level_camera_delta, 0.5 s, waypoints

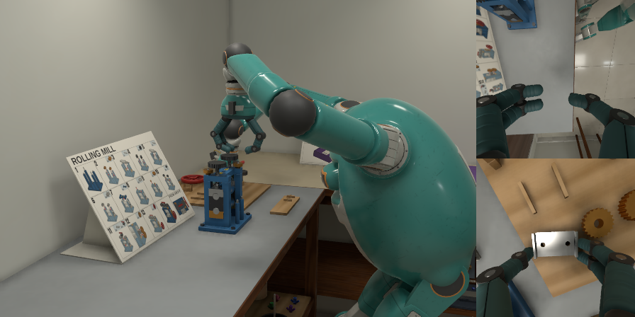R -53 534 1851, -14 98 11, 67 1 74, 65, tips 0 -42 145, 12 41 146, -12 41 147. L 0 294 1385, 0 100 -1, 90 -1 -43, 34, tips 0 26 130, 12 -25 130, -12 -25 130. Base. Camera 1369, 0 22 98, 100 1 0

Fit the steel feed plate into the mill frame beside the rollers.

R501490500500499500482t500525495i500480497m500480497 L500500500500500500501t500500500i500500500m500500500 B500500500
